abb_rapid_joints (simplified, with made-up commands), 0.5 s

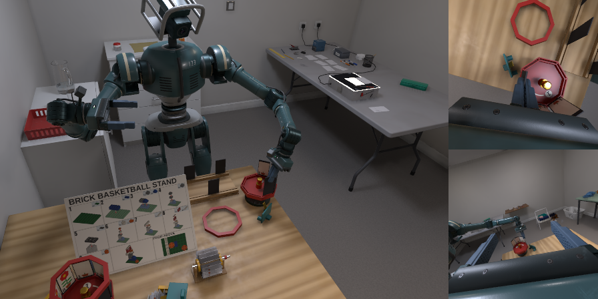R joints 58 38 -6 75 -63 88 -44, 542 -254 1313, 21 97 -7, 97 -22 -5, 110. L joints 60 41 -59 67 -96 82 -67, 562 262 931, 3 -35 -94, -100 -8 0, 2. Torso joints 474. Base. Camera 1436 -318 1789, -76 32 -57, 36 93 3
T_ROB_R: MoveAbsJ [58.0,38.4,-6.0,75.2,-62.7,88.1,-44.4], v10, fine, tool0;
T_ROB_R: g_MoveTo 110.0;
T_ROB_L: MoveAbsJ [59.8,40.7,-59.1,66.5,-95.9,81.8,-67.3], v10, fine, tool0;
T_ROB_L: g_MoveTo 2.0;
Set_torso [474.3];
Set_base [0.0,0.0,0.0];

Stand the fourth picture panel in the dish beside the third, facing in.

T_ROB_R: MoveAbsJ [58.2,38.3,-6.1,75.0,-62.8,88.2,-44.5], v10, fine, tool0;
T_ROB_L: MoveAbsJ [59.0,39.9,-59.4,64.9,-96.2,80.5,-68.5], v30, fine, tool0;
T_ROB_L: g_MoveTo 0.0;
Set_base [0.0,0.1,0.0];
